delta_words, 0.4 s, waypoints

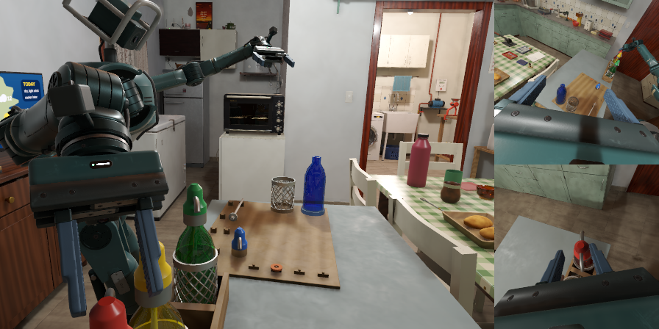R -103 167 245, 33 72 -61, -88 0 -48, 48. L 108 -78 1281, 30 37 -88, -95 0 -32, 110. Base. Camera 421, 1 23 97, 100 -2 0

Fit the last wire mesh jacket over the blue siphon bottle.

R right 69 up 36 away 127 tipaway 6 ccw 3 tipleft 4 open 46 L right 0 B500500500
